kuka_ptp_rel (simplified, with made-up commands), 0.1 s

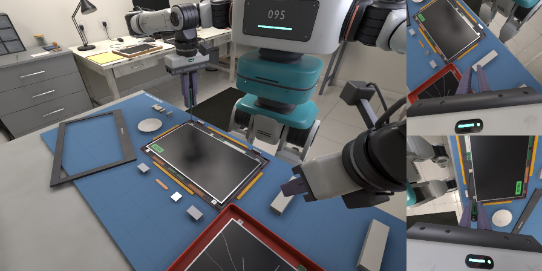R joints 80 53 -75 134 -89 99 -168, 320 -189 104, 0 0 -100, 93 -38 0, 13. L joints 82 41 -75 69 -69 101 -96, 493 212 119, -30 -40 -87, -80 60 0, 16. Torso joints 359. Base. Camera 793 226 443, -63 -48 -61, -59 80 -2

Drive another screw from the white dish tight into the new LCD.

R: PTP_REL {A1 -0.45, A2 -0.01, A3 -0.33, A4 -0.06, A5 -0.68, A6 -0.31, A7 0.57}
R: GRIP(0.0)
